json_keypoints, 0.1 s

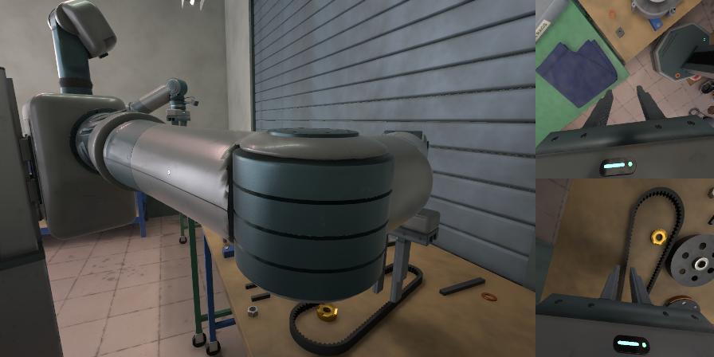R 401 -596 875, 0 0 -100, 6 100 0, 23. L 487 380 1065, 0 0 -100, -80 -60 0, 56. Base. Camera -74 -775 1188, 67 71 -21, 73 -69 -1
{"right": {"points": [401.6, -596.6, 994.7, 399.8, -617.7, 874.7, 402.4, -574.7, 874.8]}, "left": {"points": [486.5, 379.9, 1185.0, 456.2, 357.4, 1064.9, 517.0, 402.7, 1065.0]}, "base": [0.0, 0.0, 0.000]}

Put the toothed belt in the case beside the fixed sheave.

{"right": {"points": [401.2, -595.6, 988.7, 399.7, -616.9, 868.7, 402.3, -574.0, 868.8]}, "left": {"points": [486.4, 379.9, 1185.0, 456.1, 357.4, 1065.0, 516.9, 402.8, 1065.1]}}
